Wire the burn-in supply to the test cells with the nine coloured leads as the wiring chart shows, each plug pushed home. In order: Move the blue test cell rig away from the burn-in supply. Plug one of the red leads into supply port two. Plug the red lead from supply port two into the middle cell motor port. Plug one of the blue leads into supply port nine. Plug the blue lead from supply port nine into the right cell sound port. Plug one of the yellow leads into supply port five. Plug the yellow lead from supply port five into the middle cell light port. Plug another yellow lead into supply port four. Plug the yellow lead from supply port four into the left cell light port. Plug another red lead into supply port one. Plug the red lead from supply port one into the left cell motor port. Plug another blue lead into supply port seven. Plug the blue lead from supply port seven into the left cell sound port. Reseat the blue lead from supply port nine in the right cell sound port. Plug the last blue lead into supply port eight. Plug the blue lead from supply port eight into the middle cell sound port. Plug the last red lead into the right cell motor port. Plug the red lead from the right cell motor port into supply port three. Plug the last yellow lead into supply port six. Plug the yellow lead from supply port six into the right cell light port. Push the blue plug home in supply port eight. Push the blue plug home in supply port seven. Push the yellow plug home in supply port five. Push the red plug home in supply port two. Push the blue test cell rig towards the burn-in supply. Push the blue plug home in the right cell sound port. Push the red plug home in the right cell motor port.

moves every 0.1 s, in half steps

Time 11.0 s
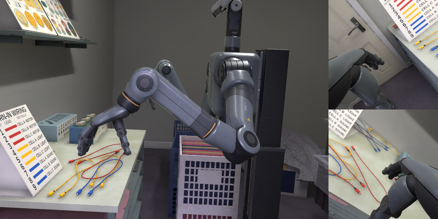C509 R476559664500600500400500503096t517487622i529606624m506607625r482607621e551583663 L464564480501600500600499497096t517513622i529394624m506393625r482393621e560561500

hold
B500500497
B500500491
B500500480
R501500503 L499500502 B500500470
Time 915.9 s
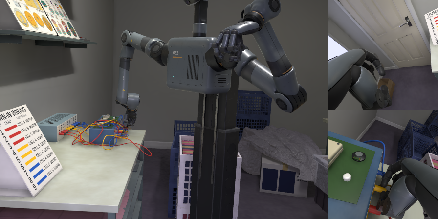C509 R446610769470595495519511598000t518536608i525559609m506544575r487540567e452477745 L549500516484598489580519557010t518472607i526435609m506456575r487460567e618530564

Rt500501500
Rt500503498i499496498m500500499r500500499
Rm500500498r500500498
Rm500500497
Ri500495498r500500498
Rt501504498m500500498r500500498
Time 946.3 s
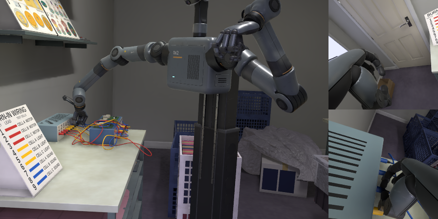C509 R370610767471595492529517594000t516536607i525557609m506545563r486542556e439501735 L549500516484598489580519557010t518472607i526435609m506456575r487460567e618530564

hold
R491500499
R494500498t503509496i499490494
Rt501503499i500496498
Rt500499500i500501500
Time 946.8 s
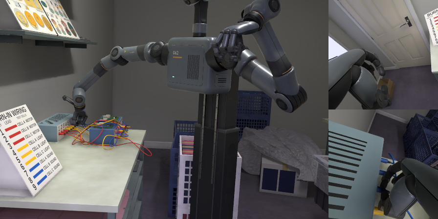C509 R370610767471595492529517594000t516536607i525557609m506545563r486543556e439501735 L549500516484598489580519557010t518472607i526435609m506456575r487460567e618530564

Rt500498500
Rt500497500i500502500
Rt500497500i500502500
Ri500502500
Rt500498500i500502500
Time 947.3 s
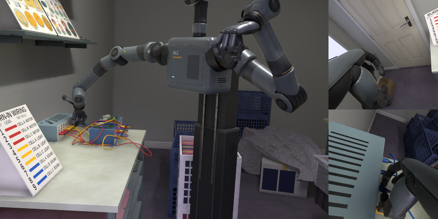C509 R369610766470595492529517594003t516533607i525560609m506545563r486543556e439501735 L549500516484598489580519557010t518472607i526435609m506456575r487460567e618530564

hold
R499490502
R500478500t500497500i500504500m500500501r500500501
R506472495t501495501i501505500m500499505r500499505
R513474485503498499500i500504500m500500506r500497506
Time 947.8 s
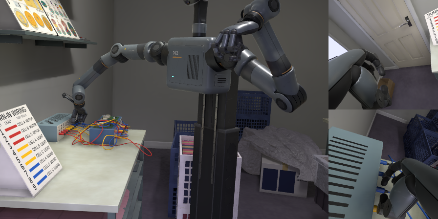C509 R370606765470595492529517594009t516530607i526565609m506544566r487542559e440497736 L549500516484598489580519557010t518472607i526435609m506456575r487460567e618530564

R522480464504496501500t501497501i500501500m500500506r500498507
R528486444506494499500m500500506r500499505
R533488438506492499500m500499505r500500504
R535490439507492500500m500499504r500500503
R529492447506494502500
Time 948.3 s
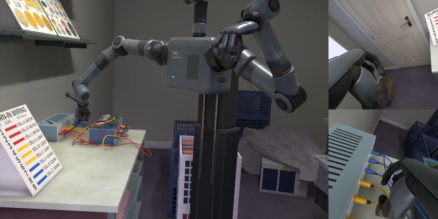C509 R378602751470595495522512597011t517528608i526565609m506544574r487540566e441487737 L549500516484598489580519557010t518472607i526435609m506456575r487460567e618530564

R523494460504496501500
R513496477t501500500m500500501
hold
hold
hold
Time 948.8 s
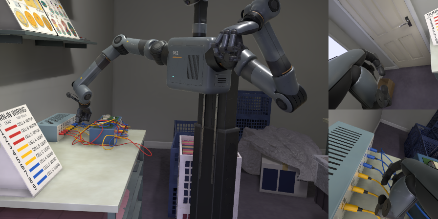C509 R381601747470595496521511597011t517527608i526565609m506544575r487540567e442485737 L549500516484598489580519557010t518472607i526435609m506456575r487460567e618530564

R480508501494504498500t500503500i500497500
R460516502489508498500t500502499i500498499
R456520501491510499500t500506498i499494497m500500498r500500498
R460524502491510499500t500499500i500499500m500501500r500500501
R474524502t500503499i499496499m500500499r500500499
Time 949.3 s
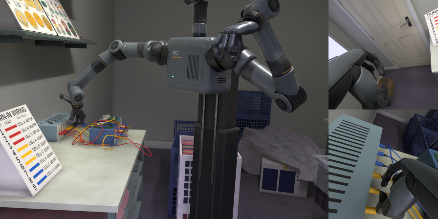C509 R371606747472595491529517594005t517531607i525561608m506544574r487540566e438493734 L549500516484598489580519557010t518472607i526435609m506456575r487460567e618530564

R492522502t500498501i500502501m500500501r500500501
R500520500t500501500i500499500 L503500499
R500518500t500499501i500502501
R500512500
Ri500502501
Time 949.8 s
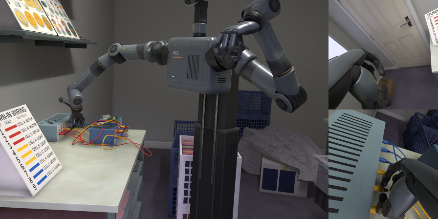C509 R370610747471595491529518594005t517531607i525561608m506544575r487540567e437498732 L549500516484598489580519557010t518472607i526435609m506456575r487460567e618530564

Ri500502501
Rt500503500i500499501
Rt500505500i500496501
hold
Rt500504500i500501500
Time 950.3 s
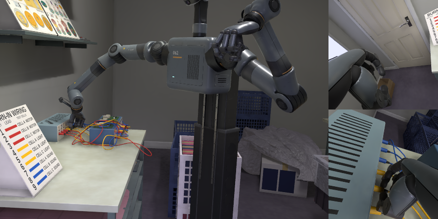C509 R370610747471595491529518594000t517534608i525558609m506544575r487540567e437498732 L549500516484598489580519557010t518472607i526435609m506456575r487460567e618530564

Rt499500500
Rt500503498i499495497m500500499r500500499
Rt501507496i499489495m500500497r500500497
Rt502510494i499487493
Rt501508496i499491496m500500497r500500497
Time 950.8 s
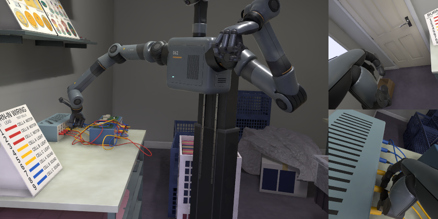C509 R370611747471595491529518594000t517536607i525557608m506544572r487540564e437498732 L549500516484598489580519557010t518472607i526435609m506456575r487460567e618530564

Rt501507497i499493497m500500497r500500497
Rt501504498i500495498m500500497r500500497
Rm500500497r500500497
Rm500500497r500500497
Rm500500497
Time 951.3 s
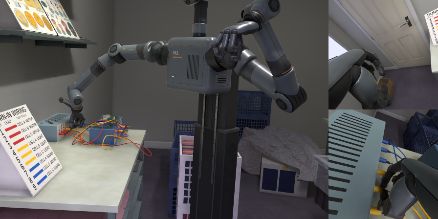C509 R370611747471595491529518594000t517535607i525557608m506544568r487540559e437498732 L549500516484598489580519557010t518472607i526435609m506456575r487460567e618530564

R497500498m500500497r500501498
R492500497
R489500498t502505498i500494497m500500497r500501498
R488500497t502506497i499493496m500501498r500501499
Rt502508497i499491495r500501499
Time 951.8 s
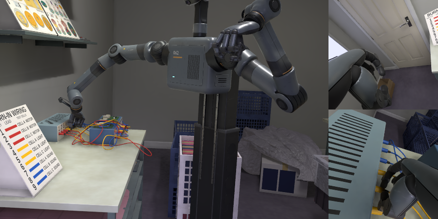C509 R370610747471595491529517594000t516536606i525557608m506544564r487542557e437498732 L549500516484598489580519557010t518472607i526435609m506456575r487460567e618530564

Rt503509496i499490494r500501499
Rt503510496i499489494
R494502498t503508497i499491495
Rt501503499i500497499
Rt500499500i500501500r500500501
Rt500498500
Rt500497500i500502500
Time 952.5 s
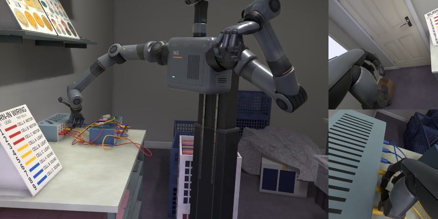C509 R370610747471595491529518594000t515535606i525558609m506545563r486543557e437498731 L549500516484598489580519557010t518472607i526435609m506456575r487460567e618530564

R494502498t500497500i500502500
hold
Rt500498500
R497500501i500501500
R497488501
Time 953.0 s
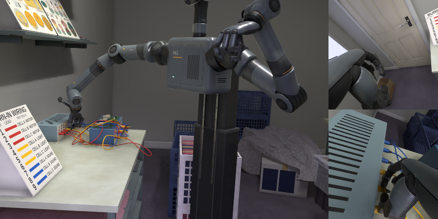C509 R369610747471595491529517594004t515532606i525560609m506545563r486543557e437498731 L549500516484598489580519557010t518472607i526435609m506456575r487460567e618530564

R501476498t500498500i500503500
R506472487t501496501i501506500m500499505r500498504
R514476476500498500500i500505500m500498507r500498506
R523482453502494501500t501497501i500503500m500498507r500498507
R530490435502492501500m500500506r500499505
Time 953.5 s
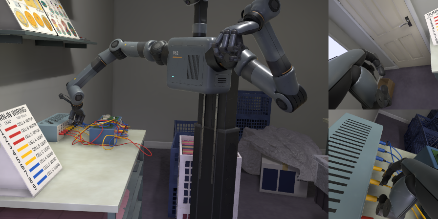C509 R373604739471595491525517595009t516528607i526565609m506543570r487540564e438492734 L549500516484598489580519557010t518472607i526435609m506456575r487460567e618530564

R532492428502492501500m500501505r500500504
R532492428502494501500t501499500
R527494439500494500500
R523496453500496500500
R514496473
